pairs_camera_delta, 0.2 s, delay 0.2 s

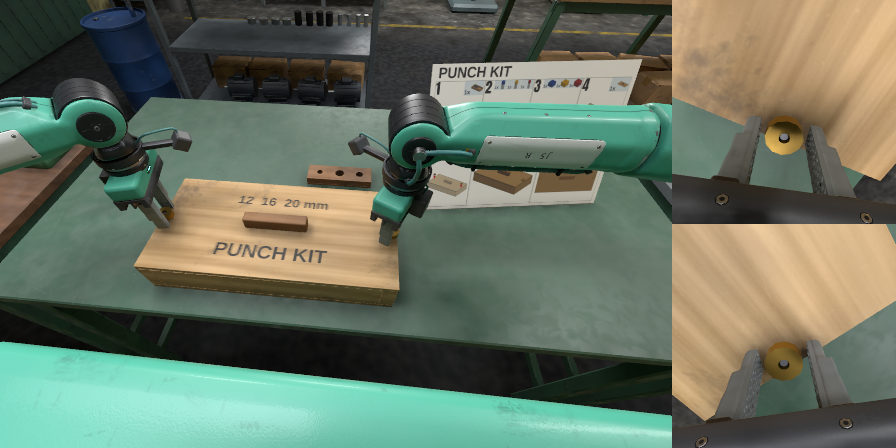R 101 11 530, -1 61 79, 54 -66 52, 38. L -331 -22 553, 0 61 79, 17 78 -60, 38. Base. Head 6 53. Camera 1322, 0 -60 -80

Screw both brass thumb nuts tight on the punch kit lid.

R: position x=+0 y=+0 z=+0 rotation rx=+0.5 ry=-31.9 rz=-41.1 | L: position x=+0 y=+0 z=+0 rotation rx=+0.5 ry=-31.8 rz=-41.1 | base forward=+0 left=+0 turn_left=+0.0 | head pan=-0.1 tilt=+0.0
